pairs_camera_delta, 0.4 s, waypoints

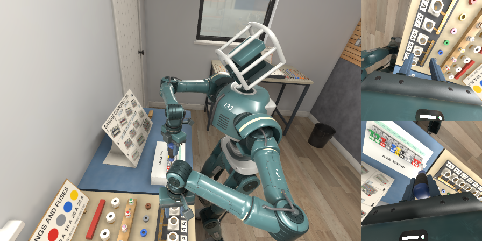R -37 136 864, -6 82 58, 70 44 -56, 29. L -21 322 672, -8 81 58, -98 3 -17, 42. Base. Camera 847, 6 -81 -58

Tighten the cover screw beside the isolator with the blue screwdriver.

R: position x=-1 y=+7 z=+5 rotation rx=+0.7 ry=-9.0 rz=-6.5 grip=-29 | base forward=+0 left=+0 turn_left=+0.0
